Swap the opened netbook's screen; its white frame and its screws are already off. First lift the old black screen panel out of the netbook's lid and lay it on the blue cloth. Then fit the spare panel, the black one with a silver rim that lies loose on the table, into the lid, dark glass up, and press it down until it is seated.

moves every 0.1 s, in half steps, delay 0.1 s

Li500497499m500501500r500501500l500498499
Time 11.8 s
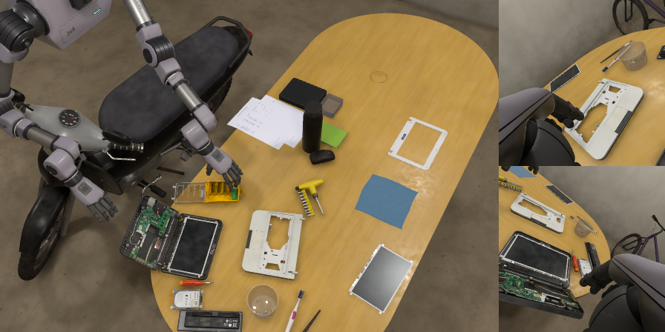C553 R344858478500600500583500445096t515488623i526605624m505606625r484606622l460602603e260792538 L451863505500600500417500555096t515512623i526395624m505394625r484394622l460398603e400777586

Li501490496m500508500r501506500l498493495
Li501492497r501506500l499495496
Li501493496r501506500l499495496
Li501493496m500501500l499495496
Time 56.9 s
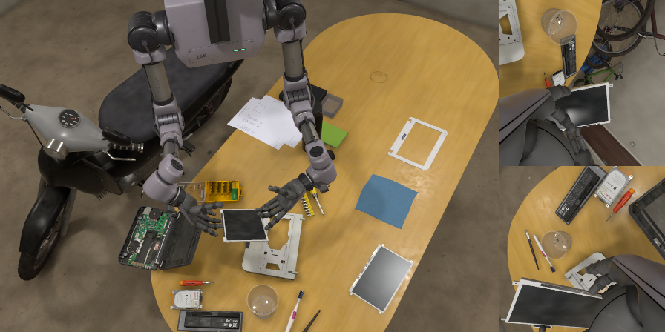C553 R463831449599516502485597484096t515488623i528625614m505606627r484607621l460602603e412812535 L501822458417458463528411536096t515512623i530357597m505401625r485402622l456378586e525812565

Li499505505 B479513557
Li499506506 B484510544
B488507533
Li499511512 B493504520
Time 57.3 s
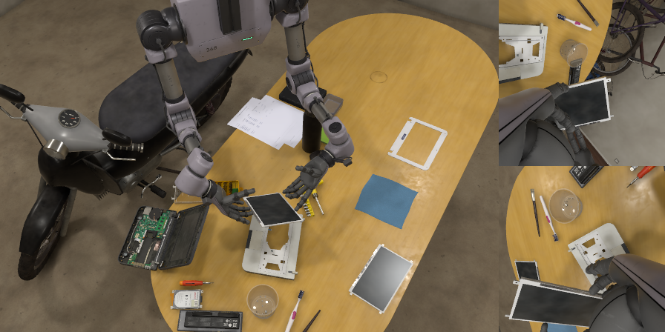C553 R483831460598515516488598482096t515488623i528625614m505606627r484607621l460602603e421812537 L519822473423458451524411540096t515512623i531353591m505401625r485402622l456378586e527812583

Li498513514 B497502509
B499504509
B498509520
Li498513513 B497515535
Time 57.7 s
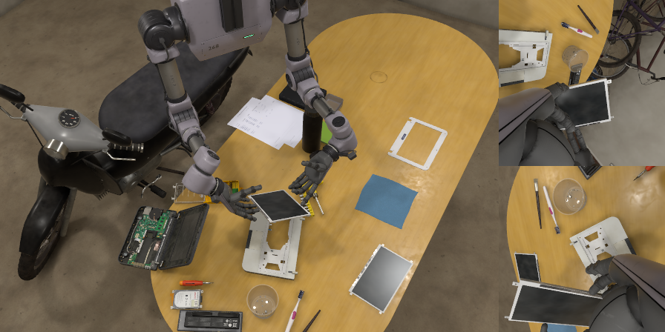C553 R489831462597516520488597481096t515488623i528625614m505606627r484607621l460602603e424812537 L524822477426458448522411541096t515512623i531354593m505401625r485402622l456378586e529812588

B495520548
Li499512512 B493525558
Li499510511 B492528566
Li499508509 B491530572
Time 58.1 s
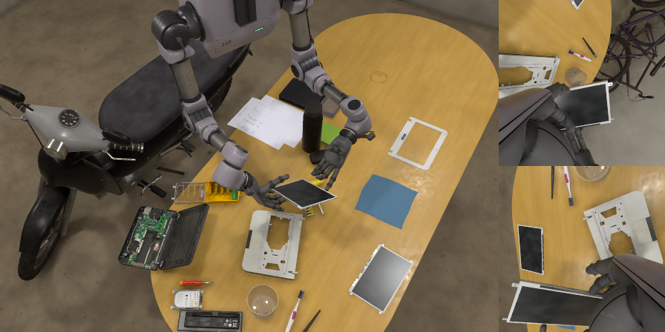C553 R516831475592516535491597480096t515488623i528625614m505606627r484607621l460602603e440812538 L549822495435458437515411544096t515512623i531355595m505401625r485402622l456378586e535812605

Li499506508 B490532576
Li499507509 B490532576
Li499510511 B491530572
Li499512513 B492528569
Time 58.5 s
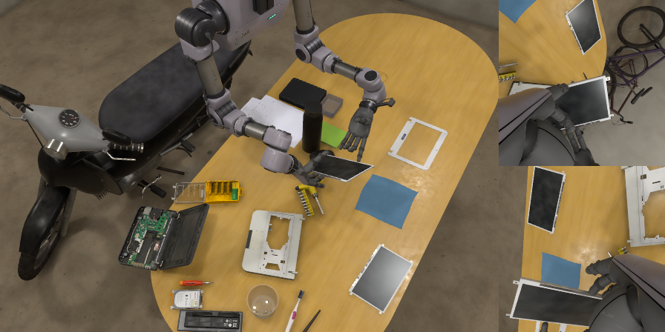C553 R549831499582515555496598478096t515488623i528625614m505605627r484607621l460602603e461812544 L576822526451458424505411546096t515512623i531353592m505401625r485402622l456378586e538812630

Li499511512 B493526563
Li498513514 B494522552
Li498513514 B495517541
B497511527
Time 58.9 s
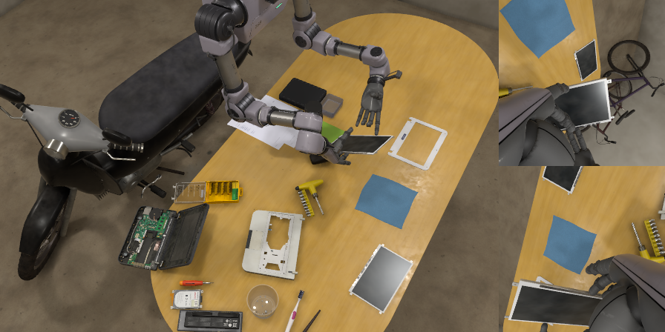C553 R569831521572516567500598478096t515488623i528625614m505605627r484607621l460602603e474812550 L592822552464458417497411546096t515512623i531354594m505401625r485402622l456378586e537812648

Li498513514 B498506514
Li498513514
Li498513513
L491496491i499510511
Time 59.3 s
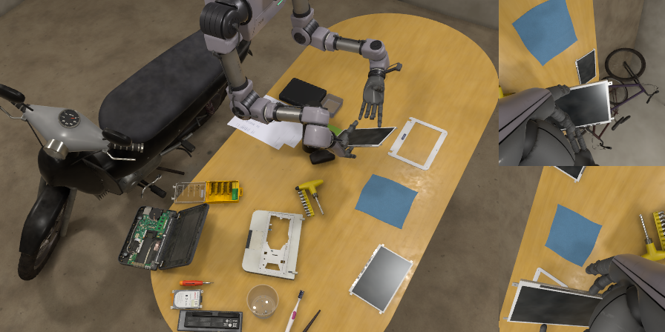C553 R571831524570516569500597478096t515488623i528625614m505606627r484607621l460602603e476812552 L593822556466458416496411546096t515512623i530356596m505401625r485402622l456378586e537812651

Li499507508
Li499506506
Li500502502
Li500501501
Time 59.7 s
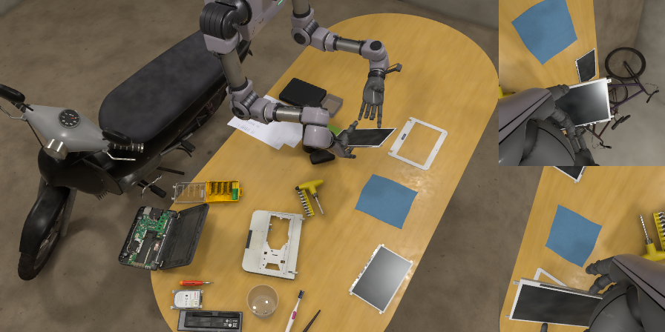C553 R572831524571515569501598478096t515488623i528625614m505605628r484607621l460602603e476812552 L593822556466458416497411546096t515512623i531351590m505401625r485402622l456378586e537812651

Li499505506
Li499510512
Li498512515
hold
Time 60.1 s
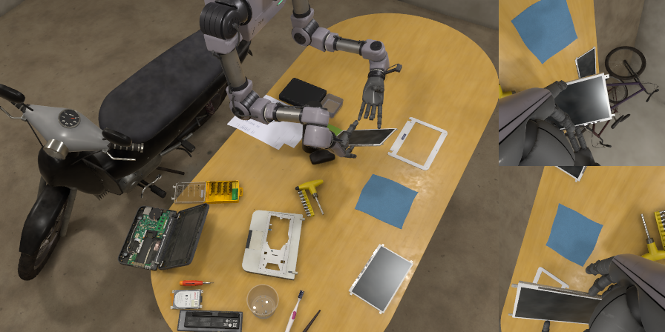C553 R572831524571515569501598478096t515488623i528625614m505603628r484607621l460602603e476812552 L593822556466457416497411546096t515512623i531351589m505401625r485402622l456378586e537812651

Li498512515
R510496503 L495492491i498512514
R516492499 L502488486i498513514
R523486493 L509482478i498513514
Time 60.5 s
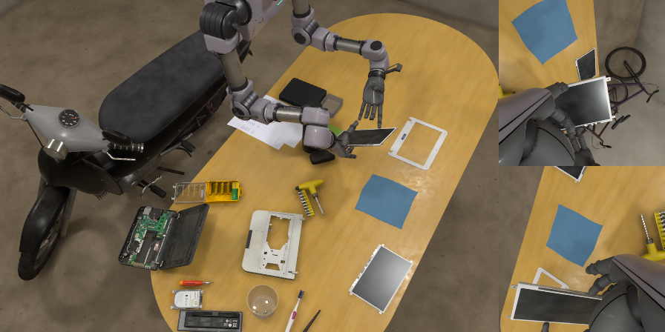C553 R573830523570515569500598478096t515488623i528625614m505604628r484607621l460602603e477812551 L595822555466458416497411546096t515512623i531353592m505401625r485402622l456378586e537812650

R528480487 L516478472i498513514
R536474482 L521474466
R543470476 L525468461i499511512
R546468473 L529464458i499511512
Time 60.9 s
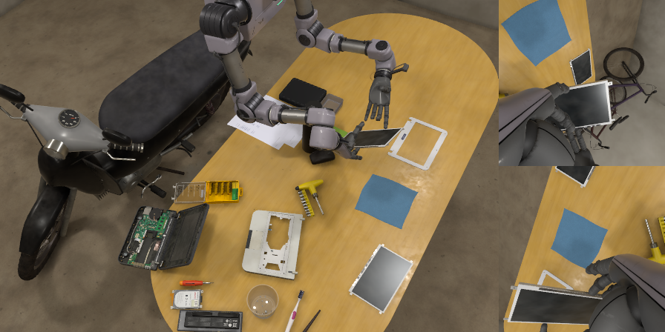C553 R579825517571516569500597478096t515488623i528625614m505604628r484607621l460602603e483810545 L601817549466458416496411546096t515512623i531354593m505401625r485402622l456378586e543811645

R548466474 L530466457i499510511
R548466474 L530466457
R549466472 L531464455i499511512
R547466472 L531464455i498512513
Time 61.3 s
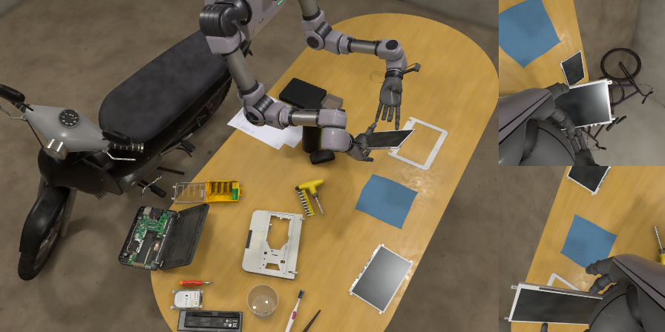C553 R587819511570516569500597478096t515488623i528625614m505605628r484607621l460602603e492805537 L608811543466458416496411546096t515512623i531354593m505401625r485402622l456378586e551808637

R547466472 L530464457i498513514
R546468473 L529466458
R544470479 L526468459i498513514
R540472482 L523470462i498514513
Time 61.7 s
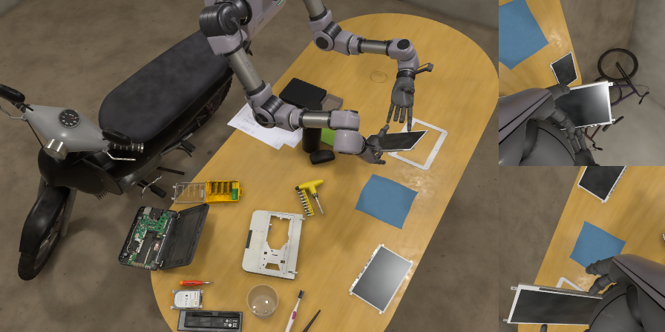C553 R595813502570516569500597478096t515488623i528625614m505605627r484607621l460602603e500799530 L617804535466458416496411546096t515512623i530355595m505401625r485402622l456378586e559803630

R536476486 L516474468i498513513
R528482492 L510478474i499512512
R524484496 L504484478i499512511
R519488502 L500488482
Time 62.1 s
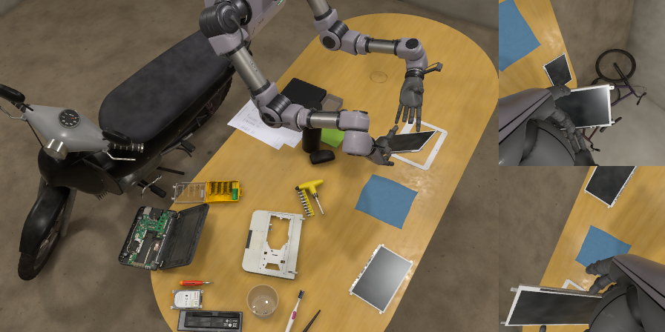C553 R599810499570516569500597478096t515488623i528625614m505606627r484607621l460602603e504795526 L621801531466458416496411546096t515512623i530357597m505401625r485402622l456378586e563799626

R513494506 Li499511510
hold
Li499509509
Li499508508
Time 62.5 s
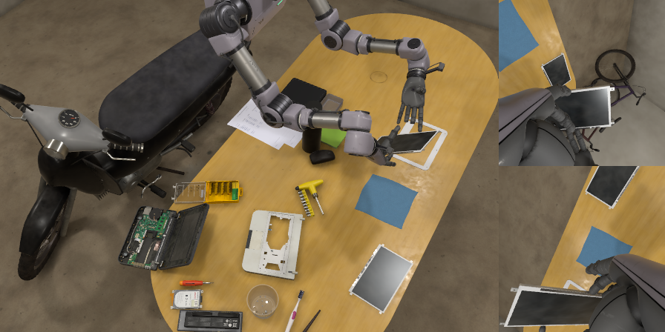C553 R599809498570516569500597478096t515488623i528625614m505606627r484607621l460602603e505795526 L621801531466458416496411546096t515512623i530358597m505401625r485402622l456378586e564799625

Li499507508
R509498509 L489498490
R509506509e498510504 L489504490i499509510e502506496
R509514509e498520504 L491514491i499511512e504516497
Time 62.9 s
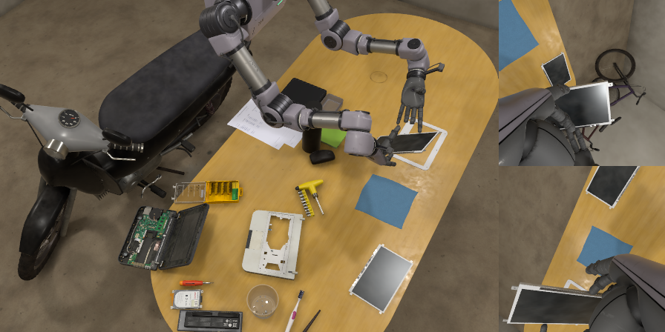C553 R599810498571516569500597478096t515488623i528625614m505606627r484607621l460602603e505795526 L621802531466458416496411546096t515512623i531354594m505401625r485402622l456378586e564799625

R508524511e499530502 L490524493i499510511e504526497
R509530509e499538502 L490530493i499508509e504532497
R509538509e498542504 L491536491i499506507e504538497
R507548508e498546504 L491546491i499505506e504540497
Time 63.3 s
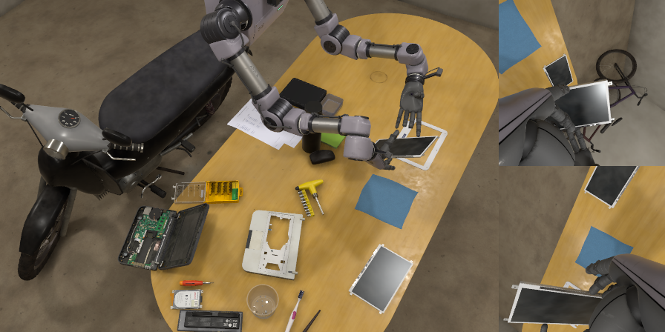C553 R600817499571516569500597478096t515488623i528625614m505606627r484607621l460602603e505803526 L621809531466458416496411546096t515512623i531354593m505401625r485402622l456378586e564806625

R507552508e497546505 L490550493i499505505e504540497
R507546508504500495500e498544504 L492544494i499505506e504540497
R507540508e498544504 L492538494i499508510e504540497
R507538508e499544502 L493534492i498512515e504538497
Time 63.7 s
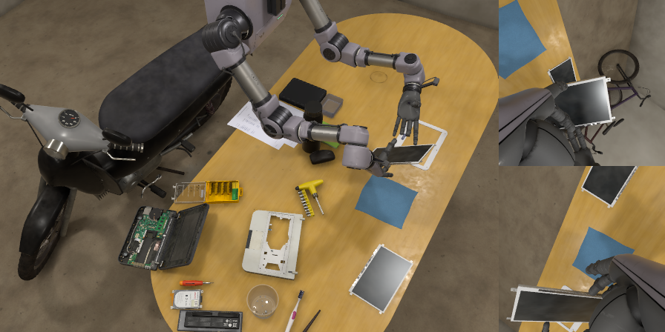C553 R600828499571515569501598478096t515488623i528625614m505604628r484607621l460602603e505812526 L621820531466457416497411546096t515512623i531351589m505401625r485402622l456378586e564816625

R505538507e499542502 L493536492i498512515e504538497
R505542507e499544502 L493540492e504540497
R507540508e499544502 L492536494i498513514e502540496
R507540508e499542502 L492536494i498513514e502538496
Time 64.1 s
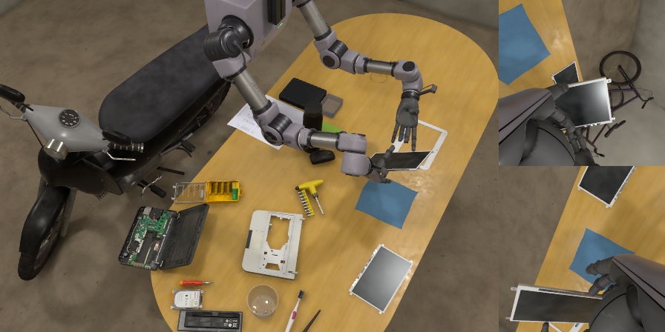C553 R599837499571515569500598478096t515488623i528625614m505604628r484607621l460602603e504821526 L621829531466458416497411546096t515512623i531353592m505401625r485402622l456378586e564824625

R507538508e499544502 L490536493i498513514e502540496
R506538510e501544503 L489536490i498513514e502540496
R508538511e500542504 L491536491i498513514e503538495
R509538509e501542503 L491534491e504538497
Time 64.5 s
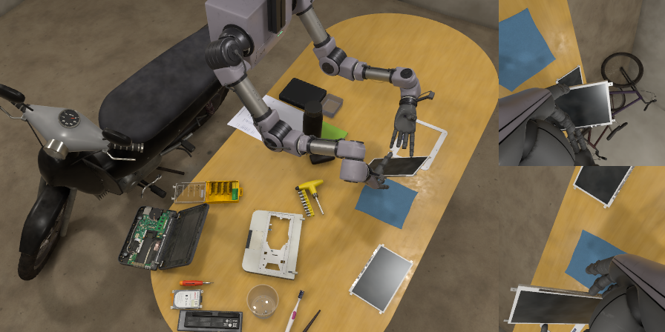C553 R599846498571516569500597478096t515488623i528625614m505605627r484607621l460602603e504830526 L621838531466458416496411546096t515512623i530355595m505401625r485402622l456378586e564833625

R508540511e501544503 L491538491i499512512e502540496
R508538511e501544503 L489536490i499510510e502540496
R508538511e501542503 L489536490i499508508e502538496
R509540509e501542503 L489536490i499507507e502538496
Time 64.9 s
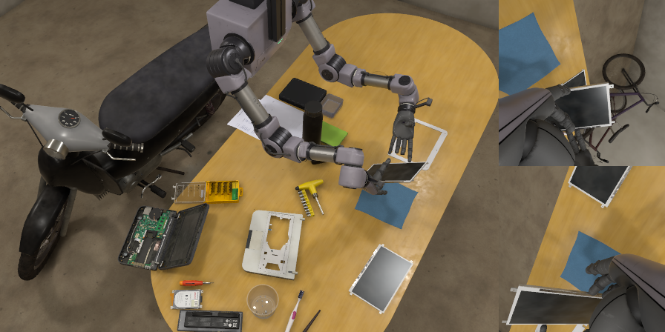C553 R599856499571516569500597478096t515488623i528625614m505605627r484607621l460602603e504839526 L621848531466458416496411546096t515512623i531355595m505401625r485402622l456378586e564843625

R509540509e499542502 L490538493e504538497
R508538511e499542502 L490536493i499509510e504538497
R508538511e499542502 L490536493i498512513e504538497
R507538508e499542502 L491536491i498513514e502538496
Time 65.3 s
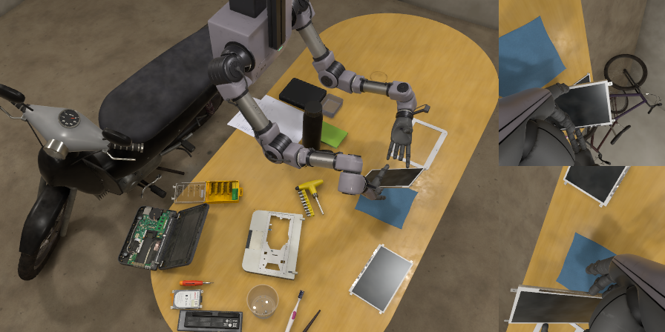C553 R600865499571515569500598478096t515488623i528625614m505605627r484607621l460602603e504848526 L621857531466458416496411546096t515512623i531354593m505401625r485402622l456378586e564851625

R507538508e499542502 L491536491e502538496
R509538509e501542503 L491534491i498513514e502538496
R508538511e501544503 L491534491i498513513e502540496
R508536511e501544503 L488534492i499512512e502540496
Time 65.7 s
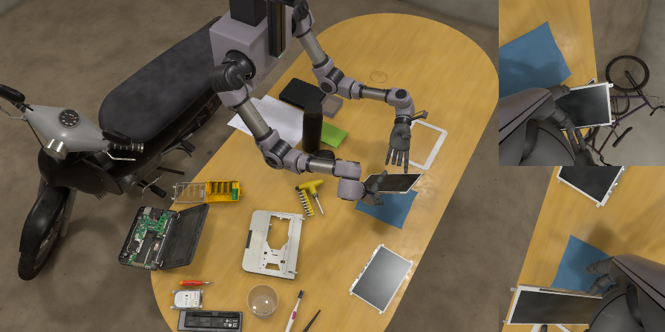C553 R599872498571516569500597478096t515488623i528625614m505605627r484607621l460602603e504857526 L621864531466458416496411546096t515512623i530356596m505401625r485402622l456378586e564860625

R508532511e501542503 L489530490i499509509e502540496
R509524509e502538501 L489522490i499508508e503534495
R509514509e501524503 L491512491i499507507e503522495
L491502491
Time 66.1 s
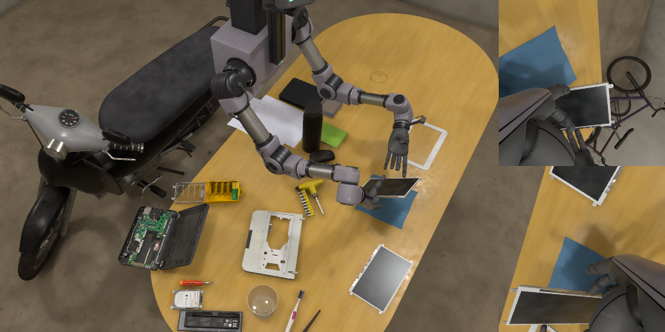C553 R599878499571516569500598478096t515488623i528625614m505605627r484607621l460602603e505864526 L621870531466458416496411546096t515512623i531355595m505401625r485402622l456378586e564868625

R509498509
Li499511511
Li498513514
hold
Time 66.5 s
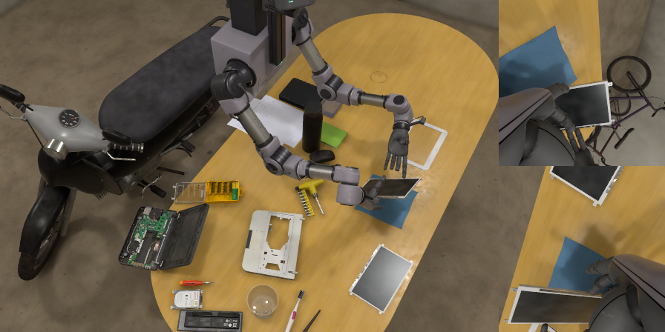C553 R599879499571516569500598478096t515488623i528625614m505605627r484607621l460602603e505864526 L621870531466458416496411546096t515512623i531355594m505401625r485402622l456378586e564868625

Li498513513
Li498513513
Li498513513
Li498514513
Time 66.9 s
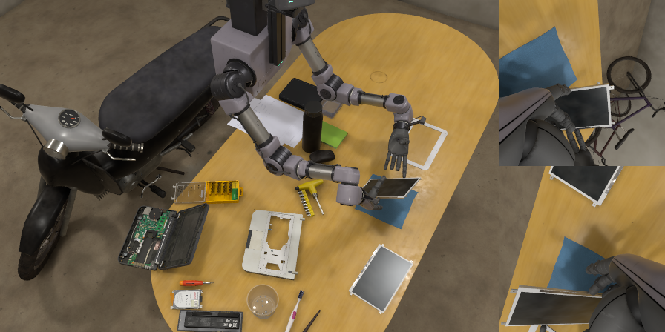C553 R599879498571516569500597478096t515488623i528625614m505606627r484607621l460602603e505864526 L621870531466458416496411546096t515512623i530357597m505401625r485402622l456378586e564868625

hold
Li498513512
R511500510 L489500490i499512511
R511504510 L489504490i499510510
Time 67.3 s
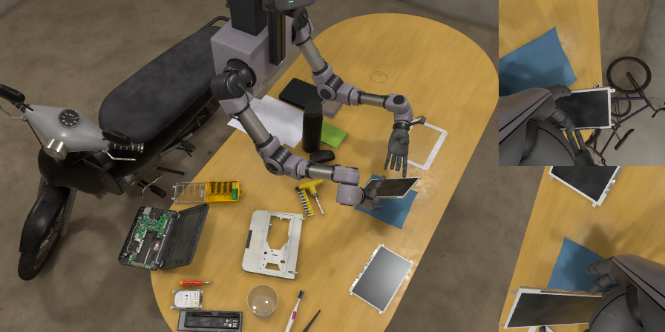C553 R599879498571516569500597478096t515488623i528625614m505607627r484607621l460602603e505864526 L621870531466458416496411546096t515512623i530358598m505401625r485402622l456378586e564868625

R511510510 L491508491i499509509
R511514510 L491512491i499508508
R511518510 L492516489
R511520510 L492520489
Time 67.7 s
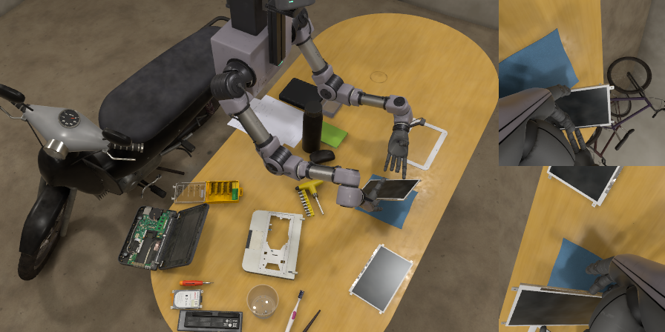C553 R600882498571516569500597478096t515488623i528625614m505607627r484607621l460602603e505864526 L622874531466458416496411546096t515512623i530356597m505401625r485402622l456378586e564868625

R512522508 L492522489i499509509
R512526508 L492524489i499509509
R512526508 L491522487495504506500
R512524508 L491522487497504505500i499510510
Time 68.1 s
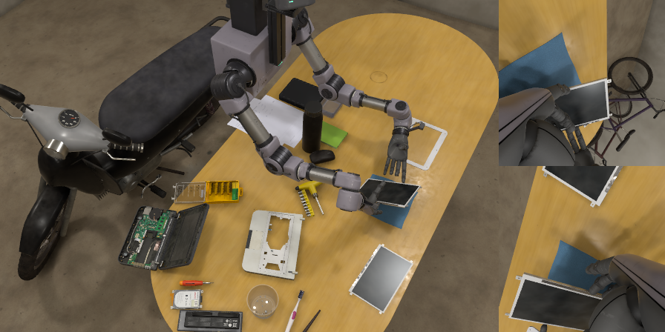C553 R600888498571516569500597478096t515488623i528625614m505606627r484607621l460602603e505864526 L622879530466458416496411546096t515512623i530356595m505401625r485402622l456378586e565867624

R512524508 L492522485497506505500i499511511
R514524507 L494522486498506504500i499512512
R514524507 L494520486498504504500i498513512
R513524506 L492522485497504505500i498514513
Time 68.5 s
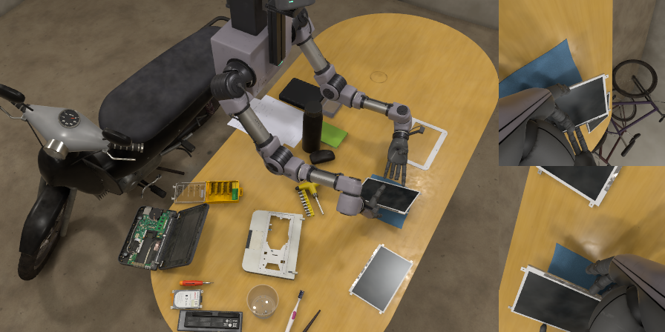C553 R601894497571516569500598478096t515488623i528625614m505606627r484607621l460602603e505864526 L623886529465462414494410543096t515512623i530357597m505401625r485402622l456378586e567865623

R512524508 L489522486499504506500
R512522508 L487520485500504504500i499511511
R511522510 L487520485501504503500i499509510
R511520510 L487518485501504503500i499508508
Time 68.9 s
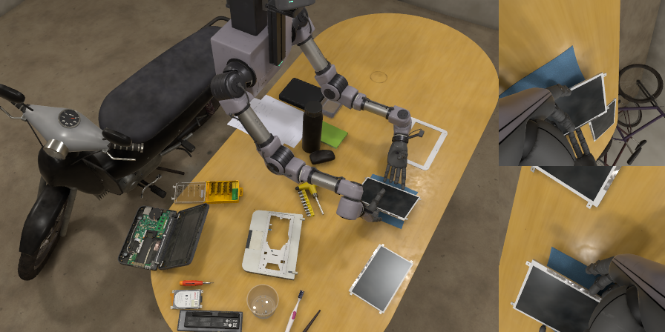C553 R602899497571516569500598478096t515488623i528625614m505606627r484607621l460602603e506863526 L623890527464466413492408539096t515512623i530357598m505401625r485402622l456378586e567864621

R511516510 L487516485501504503500i499508508
R510514507 L489512486i499506506
R510512507 L488510488497504505500i499506506
R509510509 L489506490498504504500i499504504
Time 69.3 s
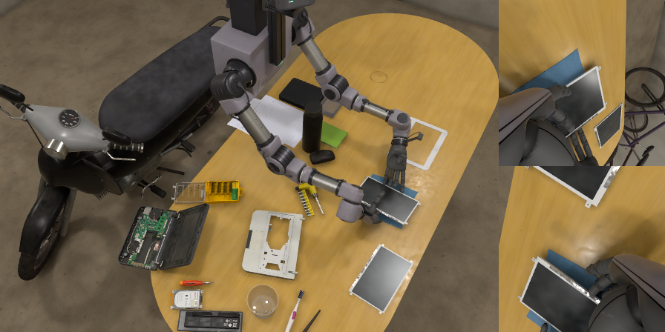C553 R603902497571514569502598479096t515488623i528623616m505599629r484607621l460602603e507862526 L621894525463468413492408537096t515512623i530362603m505401625r485402622l456378586e568863618

R500510504i501505496 L498506499i500497496
Li501495495
hold
Ri501507495 Li500498498
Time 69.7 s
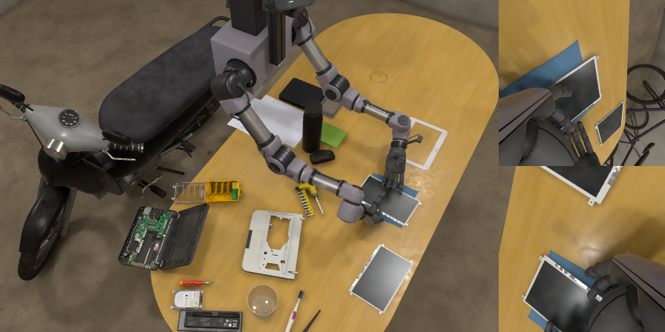C553 R603903497571513569502598479096t515488623i528621617m505598629r484607621l460602603e507863526 L621895525462468413493408537096t515512623i530357597m505401625r485402622l456378586e568862618

Li500499499
hold
R498500504 L501494503
R495486497 L502480505
R491472491i501507495 L503468508
R488462483i501507495 L505462507
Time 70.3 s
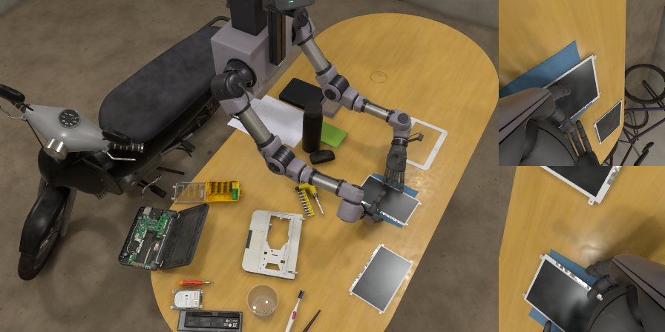C553 R602900497571513569502598479096t515488623i528625614m505598629r484607621l460602603e506863525 L621891526462468413493407537096t515512623i530357597m505401625r485402622l456378586e567863619

R486466478497496501500i500502498 L510460507
R485476475487486500500i500499501 L515464510
R487486472479476501500 L517470510500502500500
R486496469475472501500 L520476510502502501500
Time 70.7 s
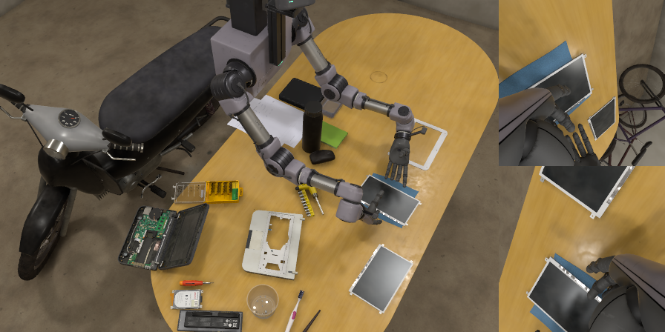C553 R599895491562521575504595470096t515488623i528626614m505598629r484607621l460602603e506860521 L624883528462469413493407537096t515512623i530357597m505401625r485402622l456378586e568863621

R484502468475472501500 L522480509
R482508469475472501500 L522484510503500499500
R483508472475474501500 L520484510503502499500
R485506471475474501500 L521482508
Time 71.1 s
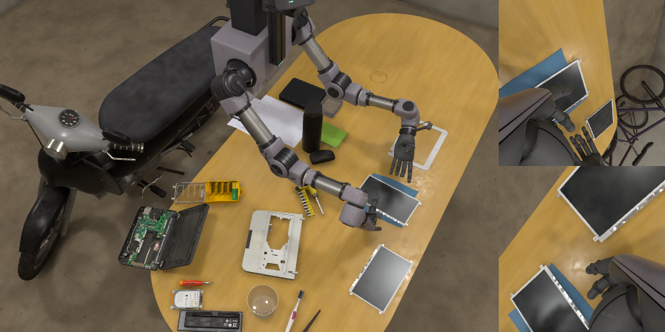C553 R595896485548534581511589456096t515488623i528626614m505598629r484607621l460602603e510855517 L628879530461470413493407535096t515512623i530357597m505401625r485402622l456378586e572861621

R485506471475474501500 L521484508
R483506470475472501500 L522484510503502499500
R483508472475472501500 L520484510
R484506473475474501500 L520484510
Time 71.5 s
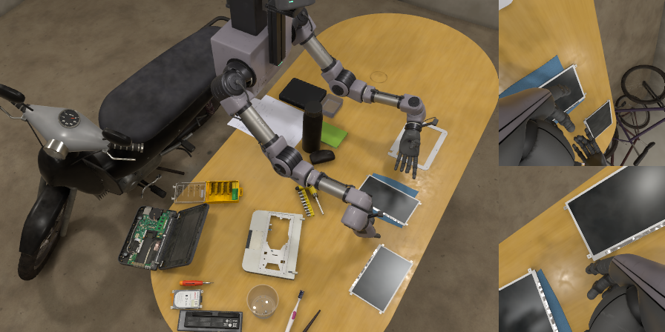C553 R590899478529551581522578442096t515488623i528626614m505598629r484607621l460602603e513850514 L633875532460471413493406534096t515512623i530357597m505401625r485402622l456378586e576858621

R484506473475474501500 L522484509502500501500
R484508473474474503500 L522484510
R484506473474474503500 L520482510503502499500
R484506474475472501500 L520484510
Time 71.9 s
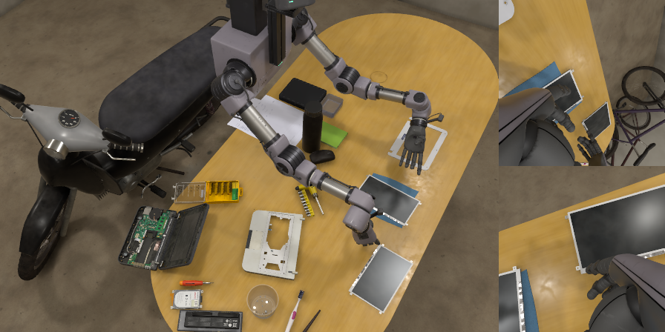C553 R587900473515565575532569435096t515488623i528626614m505598629r484607621l460602603e515847513 L637872534460472413493406533096t515512623i530357597m505401625r485402622l456378586e580854622

R484508474475472501500 L522482509503502499500
R484508474475472501500 L522484509
R484506474475472501500 L522482510
R484508474473474500500 L520484510502502501500
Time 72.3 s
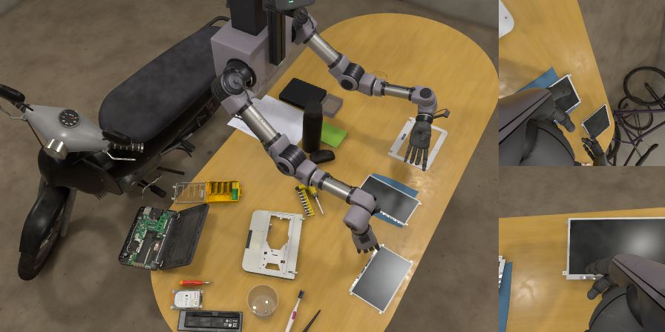C553 R582902467500578563546556431096t515488623i528626614m505598629r484607621l460602603e515846513 L642869536459474413493405532096t515512623i530357597m505401625r485402622l456378586e584850622

R481508475475474501500 L520484510503502499500
R483508476475474501500 L521484508
R484506474475472501500 L522484509503500499500
R483510476475472501500 L521484508
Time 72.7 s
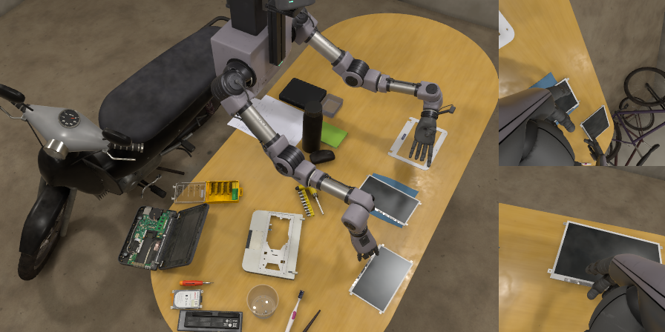C553 R578904461488588546559544432096t515488623i528626614m505598629r484607621l460602603e514849514 L646865537458475413493405530096t515512623i530357597m505401625r485402622l456378586e588844622

R483510476475474501500 L520484510503502499500
R482508478477476502500 L518484509
R485506480479478501500 L516486508502502501500
R486506482482480500500 L515488505
